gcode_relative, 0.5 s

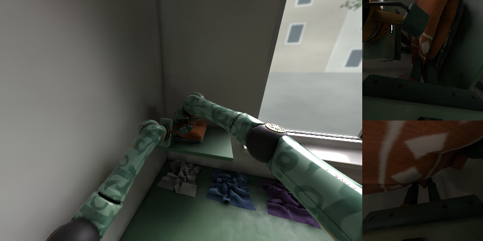R 803 -164 1126, 75 6 -66, -7 100 1, 22. L 706 -106 1116, 77 -51 -39, -33 20 -92, 9. Base. Head -12 22. Camera 164 -19 1393, 91 -19 -38, -21 -98 0

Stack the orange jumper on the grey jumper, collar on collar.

T1 G91 G1 X2.8 Y14.5 Z1.3 A-0.2 B-0.9 C0.5 S21.8
T2 G91 G1 X0.0 Y0.0 Z0.0 A0.0 B0.0 C0.0 S5.1
